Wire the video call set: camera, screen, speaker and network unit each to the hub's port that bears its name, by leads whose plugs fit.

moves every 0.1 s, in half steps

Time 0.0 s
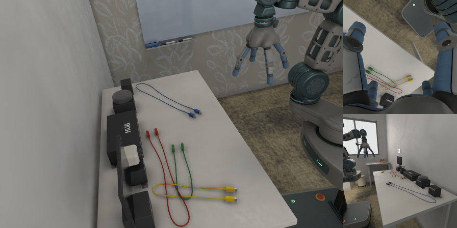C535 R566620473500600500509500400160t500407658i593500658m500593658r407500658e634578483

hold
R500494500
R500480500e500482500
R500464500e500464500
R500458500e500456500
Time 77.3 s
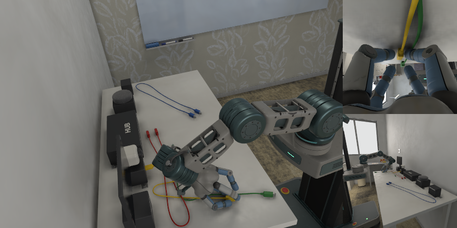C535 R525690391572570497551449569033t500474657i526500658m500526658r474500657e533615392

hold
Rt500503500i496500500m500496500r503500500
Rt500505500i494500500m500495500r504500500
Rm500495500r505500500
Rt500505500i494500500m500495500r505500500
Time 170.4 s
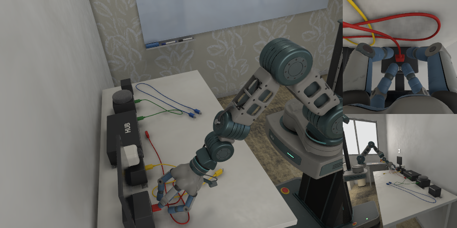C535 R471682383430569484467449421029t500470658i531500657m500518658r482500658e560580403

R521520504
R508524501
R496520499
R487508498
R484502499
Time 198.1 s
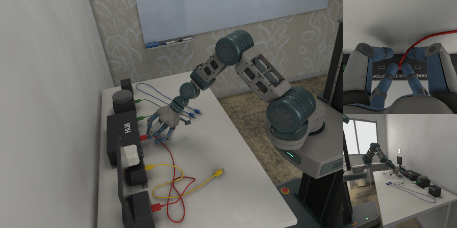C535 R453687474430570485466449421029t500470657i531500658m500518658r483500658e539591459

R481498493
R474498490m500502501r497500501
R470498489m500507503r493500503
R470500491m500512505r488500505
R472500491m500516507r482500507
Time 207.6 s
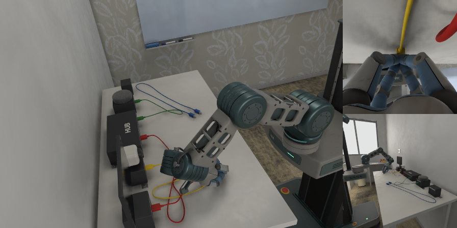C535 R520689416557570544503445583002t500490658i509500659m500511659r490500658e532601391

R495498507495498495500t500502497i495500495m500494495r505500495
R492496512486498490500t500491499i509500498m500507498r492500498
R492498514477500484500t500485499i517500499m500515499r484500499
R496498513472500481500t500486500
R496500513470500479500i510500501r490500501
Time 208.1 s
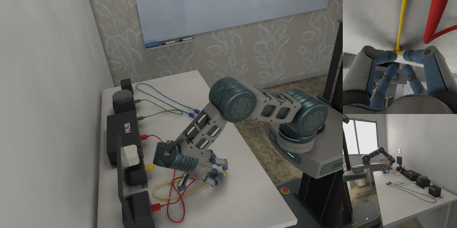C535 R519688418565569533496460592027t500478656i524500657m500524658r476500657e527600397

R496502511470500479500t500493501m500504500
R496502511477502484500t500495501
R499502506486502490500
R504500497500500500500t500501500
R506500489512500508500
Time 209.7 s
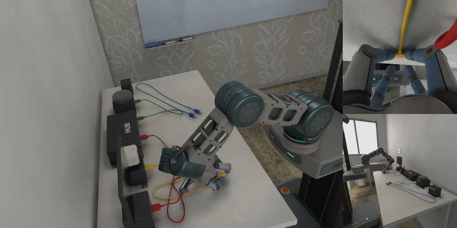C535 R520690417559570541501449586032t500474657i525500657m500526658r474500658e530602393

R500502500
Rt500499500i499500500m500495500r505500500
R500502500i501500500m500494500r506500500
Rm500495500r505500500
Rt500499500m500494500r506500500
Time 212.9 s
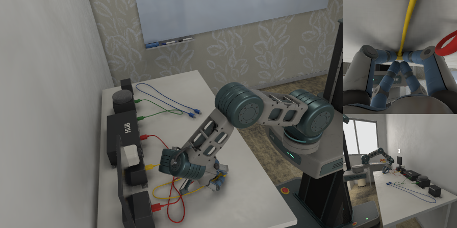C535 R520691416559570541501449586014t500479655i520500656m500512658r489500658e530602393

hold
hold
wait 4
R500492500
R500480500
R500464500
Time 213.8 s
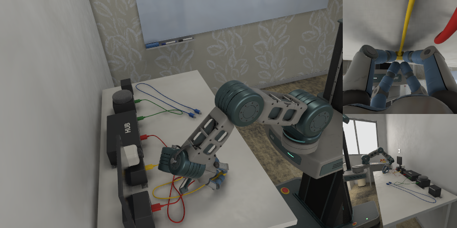C535 R520689416559570541501449586015t500479655i520500656m500513658r488500658e531601393

R500458500
R500470500
hold
hold
hold
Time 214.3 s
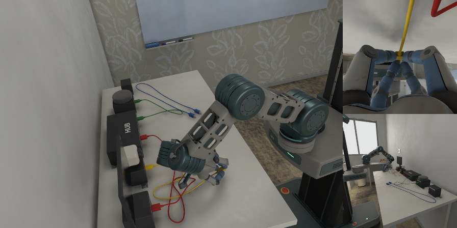C535 R520683416559570541501449586015t500478655i520500656m500513658r488500658e531597394

R495496519502490500500
R492492536500478500500
R488488549500466498500
R487486553500458500500
R483488550500454500500
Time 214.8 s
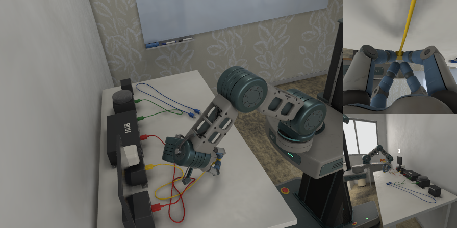C535 R517681428546570555478449583015t500478655i520500656m500513658r488500658e533592395

R482488546500452500500
R479490542500452500500
R480492538500452500500
R480492536500452500500
R478492534500454500500
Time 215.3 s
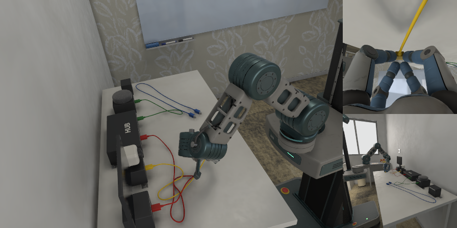C535 R511679438522570568447450568015t500478655i520500656m500513658r488500658e540584397

R477494533500454502500
R477494531500452502500
R479494528500452500500
R477494529500454500500
R475494529500454500500
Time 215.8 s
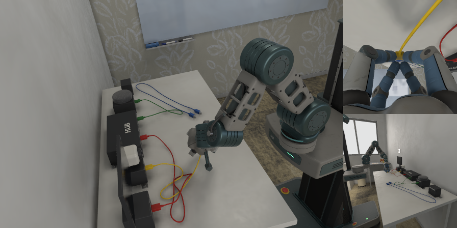C535 R503677447488570571422450537015t500479655i520500656m500513658r488500658e548577401

R477494529500454500500
R476494527500454500500
R474494525500454500500e530480529
R474494527500454500500e532484531
R474494525500454500500e533484537
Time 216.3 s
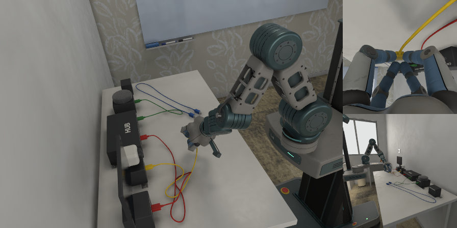C535 R497676453463570562414450505015t500479655i520500656m500513658r488500658e555572409

R472494523498454500500e528484544
R470494526498454500500e529484546
R470494524500454500500e525486546
R469494522500454500500e519488549
R465494522498454500500e512490553
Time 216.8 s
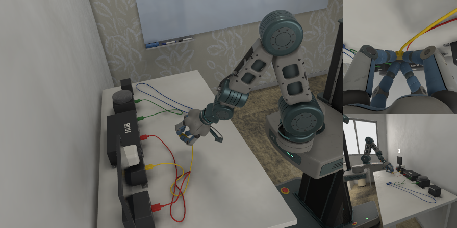C535 R487674459440570538420450466015t500479655i520500656m500513658r488500658e562568420

R463492523498452500500e505496552
R461492521500452500500
R458492518500452500500
R452492517498452500500e476514559
R450492515498452500500
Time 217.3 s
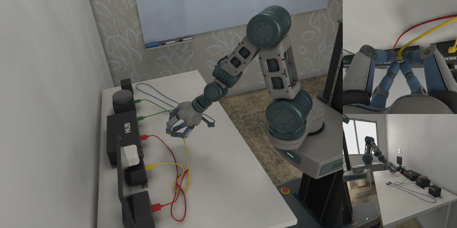C535 R477672463430570513439450438015t500479655i520500656m500513658r488500658e559568435

R448492507498452500500
R440494503498454500500
R436498497498462498500
R437500491498472498500
R445504490498484500500e463526519
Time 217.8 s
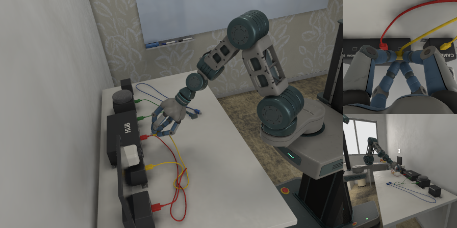C535 R461671463430570487464450421015t500479655i520500656m500513658r488500658e548573448

R458506491e473520507
R480504491
hold
hold
hold
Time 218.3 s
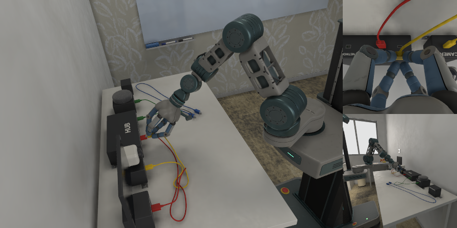C535 R456672461430570485467449420015t500479655i520500656m500513658r488500658e544576449

hold
hold
R498512498502500500500
R493524497502498500500
R489534498504498499500
R486538499504498497500
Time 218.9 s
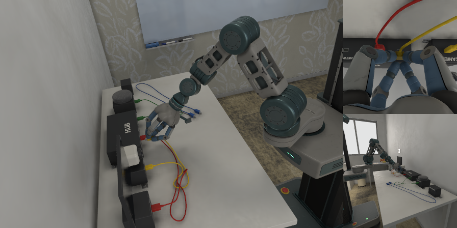C535 R455676461430570485467451419015t500479655i520500656m500513658r488500658e541578450

R485532495
R485524497502498500500
R489512498
R491504497
hold
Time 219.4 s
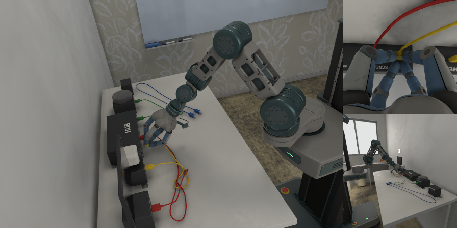C535 R451682460431571486468452418015t500479655i520500656m500513658r488500658e537581452

R500500500
hold
hold
R496502499
R491502497500500498500
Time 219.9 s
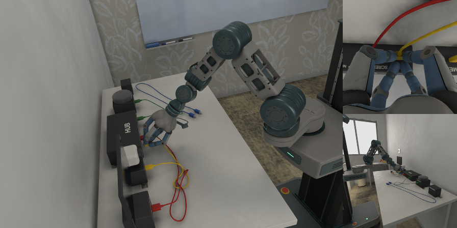C535 R451682460431571486468452418015t500479655i520500656m500513658r488500658e536581452

R489502498
R489500498500500500500
R489500498
R487502498500500502500
R487504496499500504500
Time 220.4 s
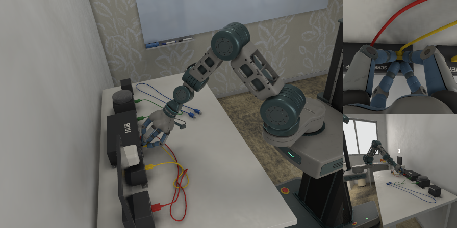C535 R449682460432572486467452418015t500479655i520500656m500513658r488500658e535582452

R485502497
R485502497
hold
hold
R492502499496498511500
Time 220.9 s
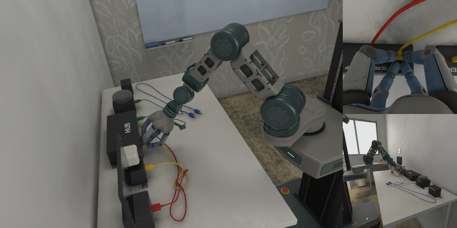C535 R449683460431571485467452419015t500479655i520500656m500513658r488500658e535583452

R496502501493498518500
R496502501493500519500
R496500499495500519500
R489500496496500513500
R483500495
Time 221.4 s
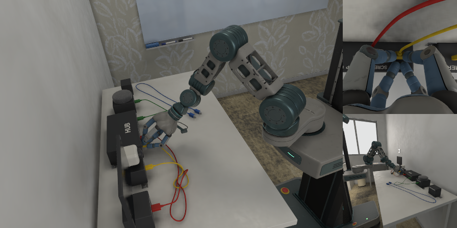C535 R449683460423561482474444421015t500478655i520500656m500513658r488500658e534586457

R479498494
R472498491
R470498491
R470498491
Ri470500482
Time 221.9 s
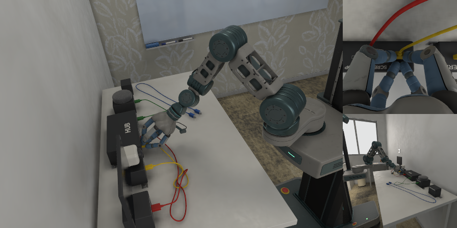C535 R448683460423561482474444421013t500479655i520500656m500511657r489500657e534586457

Ri473500484m500501501r498500501
hold
Rm500502502
Rm500503502r499500501
Ri481500491m500504503
Rt500508496i503500499m500505503
Rt500487500i509500499
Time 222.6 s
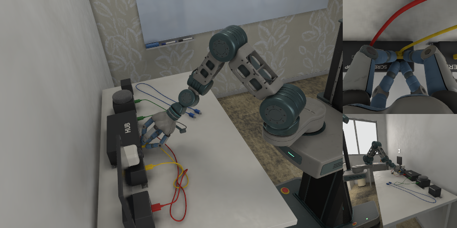C535 R448682460423561482474444421012t500479655i522500656m500510657r490500657e534586457

Rt500481499i509500498m500507503
R476502490t500481498i509500498m500509503r497500501
Rt500494500i506500500m500511504r496500502
Rt500507501i501500501m500512505r494500503
Rt500511502i498500502m500514506r492500504
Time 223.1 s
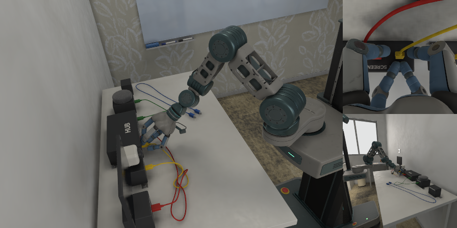C535 R447683460422561482474444421027t500463654i533500655m500510656r490500656e533586457

hold
hold
hold
hold
R489498496
R500494500
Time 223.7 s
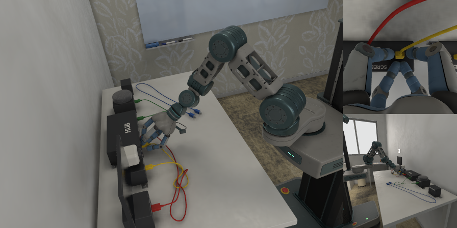C535 R448683460422560482475444421019t500472655i530500656m500510656r490500656e534586457

R511490502t500501500i499500500m500501501r498500501
R519488503m500500501r499500501
R514494501m500496499r502500500
R507500505t500499501
Rt500498501i501500500m500499499r501500499
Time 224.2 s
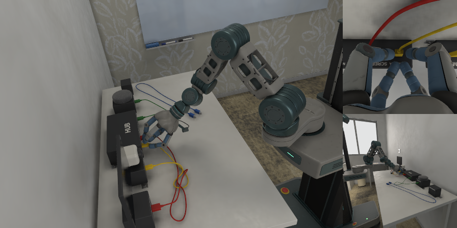C535 R450681460422560482475444421021t500473655i529500656m500512658r487500658e536585458

R500500502t500498501i501500501r501500499
Rt500498501m500504499r497500499
hold
R500500498t500499501m500503500
hold
